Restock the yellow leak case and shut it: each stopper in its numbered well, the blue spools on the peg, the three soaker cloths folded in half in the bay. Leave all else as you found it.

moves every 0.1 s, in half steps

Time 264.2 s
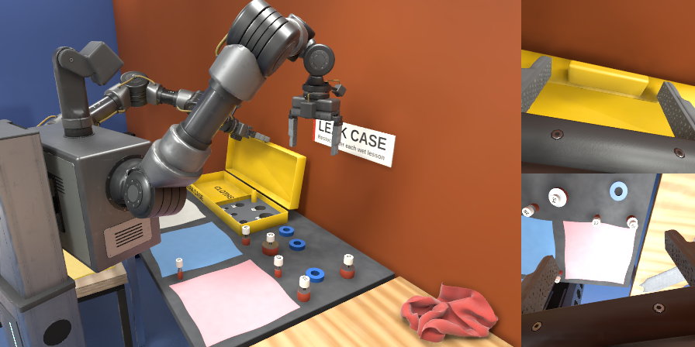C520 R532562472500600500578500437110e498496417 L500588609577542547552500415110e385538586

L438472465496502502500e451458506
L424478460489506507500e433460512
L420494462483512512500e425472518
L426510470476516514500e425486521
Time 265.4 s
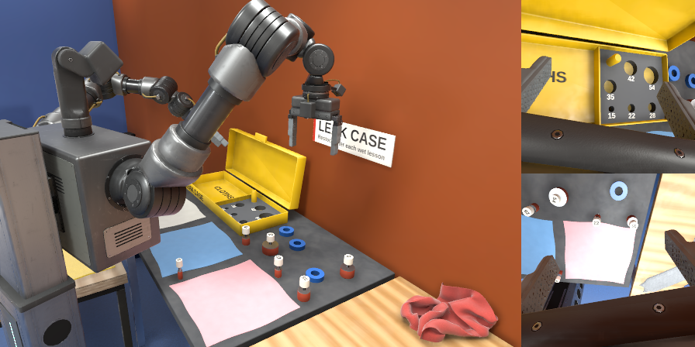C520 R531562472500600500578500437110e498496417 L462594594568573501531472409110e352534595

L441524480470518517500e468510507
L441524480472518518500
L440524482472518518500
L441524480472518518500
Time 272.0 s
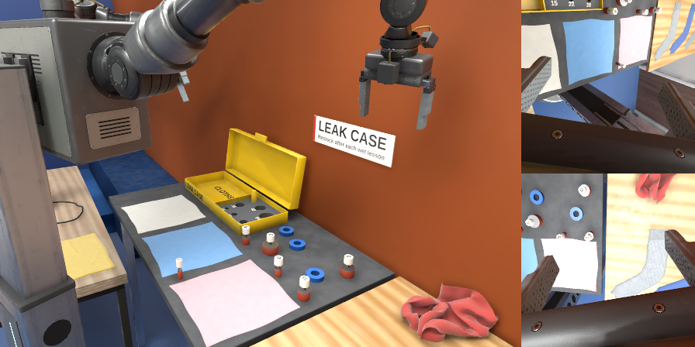C520 R564539428509598520572508431110e510466376 L433542584538576448520438424110e343478598

R511694471507492498500e532642449
R496692502507488498500e531642466
R484688528506484499500e533638488
R476670551505482497500e530630504
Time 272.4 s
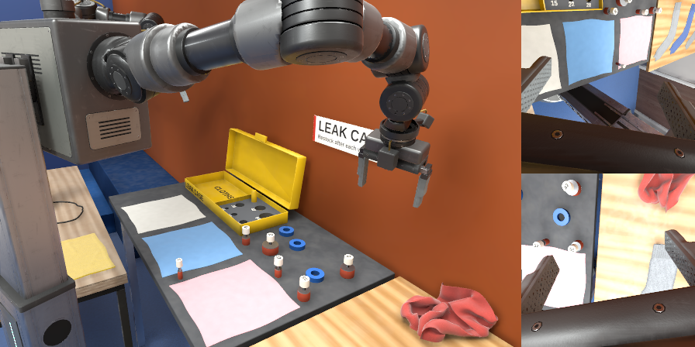C520 R565577427507596526577511437110e516493369 L433542584538576448520438424110e343478598

R474648566502482494500e530614520
R474624582505482491500
R477604582503484490500e528584539
R480584584502484488500e526574544
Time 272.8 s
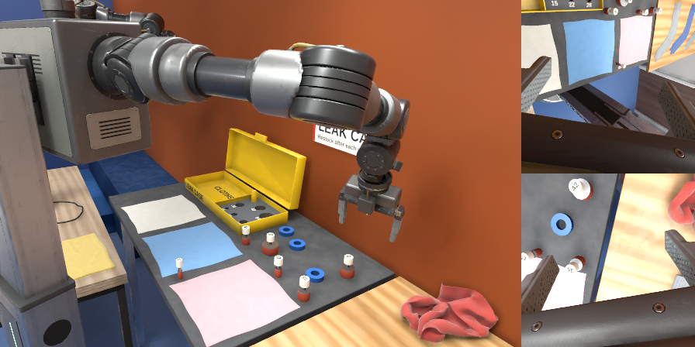C520 R560603441508595529584509447110e522514374 L433542584538576448520438424110e343478598

R485562581502484488500e523556545
R486550574500484490500e520542542
R487536562500488490500e518530541
R489526551500490490500e515522536
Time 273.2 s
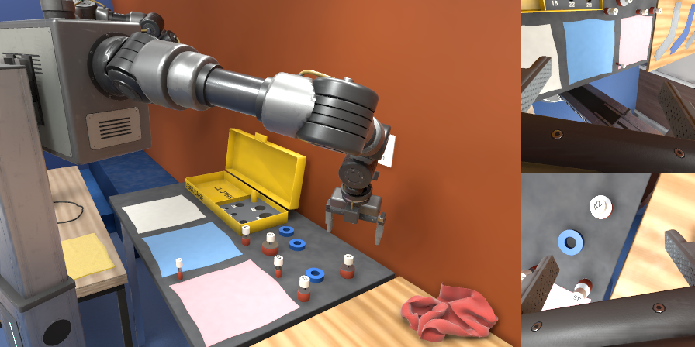C520 R558613454511595531589504455110e526524383 L433542584538576448520438424110e343478598

R492516538501492493500
R495510522
hold
hold
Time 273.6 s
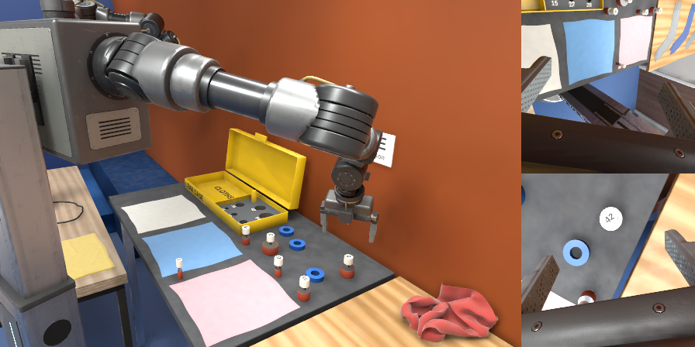C520 R556617461514594531591500459110e527526386 L433542584538576448520438424110e343478598

R500498500
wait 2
R500500500
R500500500498500499460
R503510503498500499460
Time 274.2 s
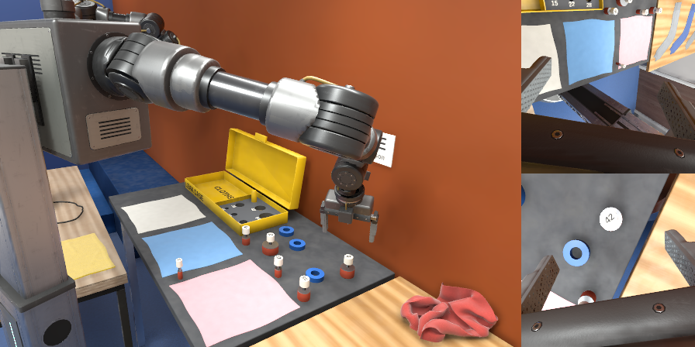C520 R556616461514594531591500459110e527526386 L433542584538576448520438424110e343478598

R504522508500500500460
R507542514500500500460
R509554518500498500460
R511562522
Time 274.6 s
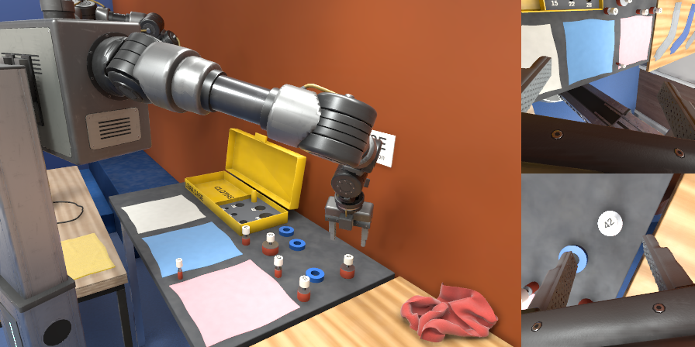C520 R558623463514594531591500460062e528531390 L433542584538576448520438424110e343478598

R511562522
R511562522
R511560522
R509552518
